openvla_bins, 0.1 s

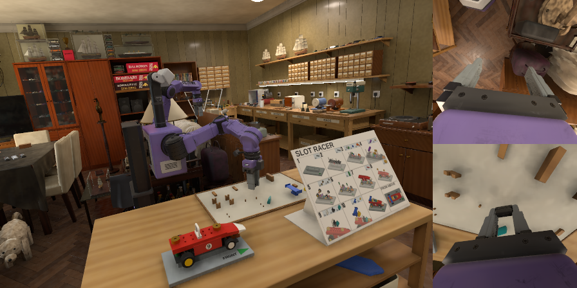R 162 177 1019, 9 97 24, 58 -25 78, 33. L -137 -233 1830, 9 97 24, -39 -19 90, 94. Base. Camera 492, -9 -97 -24

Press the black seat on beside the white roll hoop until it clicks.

119 129 112 127 117 125 60 128 128 128 128 128 128 255 128 128 128
